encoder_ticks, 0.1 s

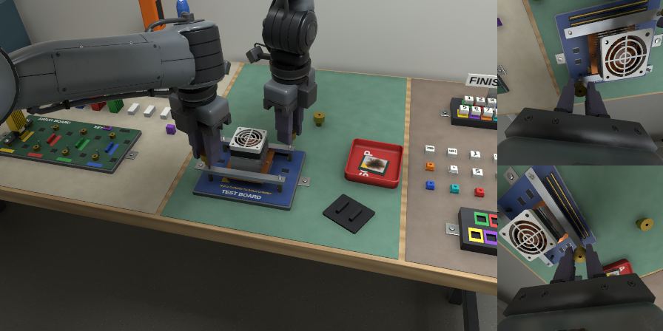R joints 64 11 -126 86 -47 -22 -85, 322 -65 81, 0 0 -100, 93 -35 0, 23. L joints -22 -8 -31 94 60 -69 129, 232 69 80, 0 0 -100, -35 -94 0, 23. Torso joints 774. Base. Camera -335 -205 608, 70 24 -67, 28 -96 -6
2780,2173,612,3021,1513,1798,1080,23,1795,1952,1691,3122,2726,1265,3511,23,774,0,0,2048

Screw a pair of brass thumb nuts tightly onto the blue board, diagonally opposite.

2778,2172,612,3018,1515,1798,1080,0,1797,1952,1693,3122,2725,1264,3510,0,774,0,0,2048
